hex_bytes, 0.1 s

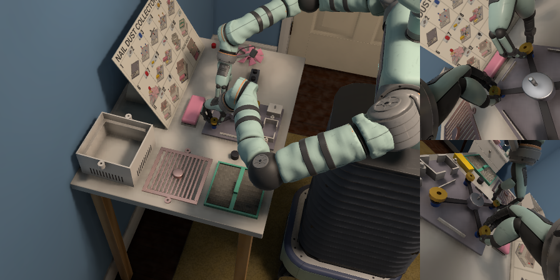R 52 1117 1074, 1 100 1, -37 1 -93, 16, tips 12 24 104, 20 54 105, 5 52 105. L 21 1118 968, 0 100 -2, 88 -1 -47, 17, tips 12 -24 104, 20 -53 106, 5 -52 105. Base. Camera 1166, 1 78 62, 100 -1 0

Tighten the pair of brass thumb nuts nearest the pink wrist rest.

8048048027FB808A8EFB48008008007FC7F17FE8008008007FE8048027F4802A92FAD8037F07FE7F98177FC800800800800800800
